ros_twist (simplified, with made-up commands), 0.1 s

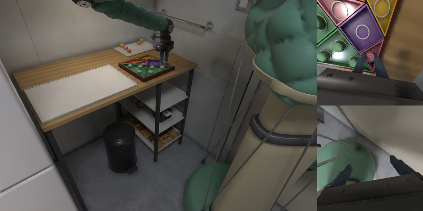R 23 -272 448, 40 -1 -92, -4 -100 -1, 110. L 521 424 898, 0 0 -100, 65 -76 0, 28. Base. Camera -589 511 1405, 79 -5 -62, -3 -100 4

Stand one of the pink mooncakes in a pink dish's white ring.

right_twist: {linear: {x: 0.000, y: 0.000, z: 0.000}, angular: {x: 0.00, y: 0.00, z: 0.00}}
right_gripper: {position: 0.110}
left_twist: {linear: {x: -0.002, y: 0.001, z: -0.017}, angular: {x: 0.00, y: 0.00, z: 0.00}}
left_gripper: {position: 0.027}
cmd_vel: {linear: {x: 0.000, y: 0.000}, angular: {z: 0.00}}
